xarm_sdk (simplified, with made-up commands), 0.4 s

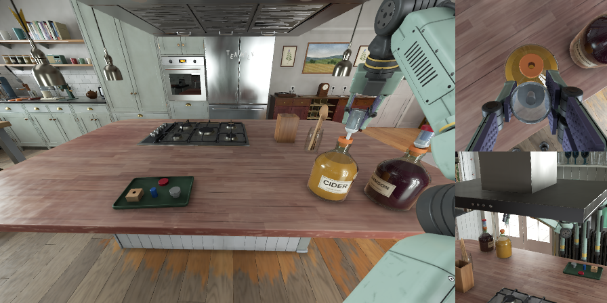R 798 -167 314, 37 -8 -93, -22 -97 0, 32. Base. Head 21 28. Camera 241 32 442, 82 32 -47, 36 -93 0
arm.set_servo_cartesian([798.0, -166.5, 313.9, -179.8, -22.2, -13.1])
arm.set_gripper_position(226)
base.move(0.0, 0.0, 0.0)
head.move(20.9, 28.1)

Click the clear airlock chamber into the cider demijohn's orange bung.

arm.set_servo_cartesian([831.9, -173.4, 312.1, -179.8, -22.2, -13.0])
arm.set_gripper_position(2)
base.move(0.0, 0.1, 0.0)
head.move(20.8, 28.1)
